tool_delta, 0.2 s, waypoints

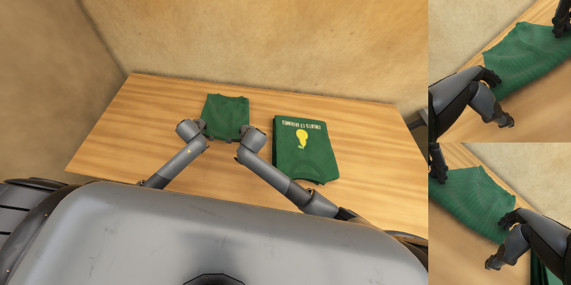R 142 633 350, -1 100 0, 15 0 99, 84, tips 17 -3 123, 28 97 125, 6 97 124, -17 97 121. L -66 638 384, 0 100 -1, -15 -1 -99, 84, tips 16 3 123, 28 -97 125, 6 -97 125, -17 -97 121. Base. Head 9 62. Camera 691, 0 88 47, 100 0 0

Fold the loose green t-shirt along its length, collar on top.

R500500503500500500499t500500500i500499500m500500500r500500500 L500500503500500500499t500499500i500500500m500500500r500500500 B500500500
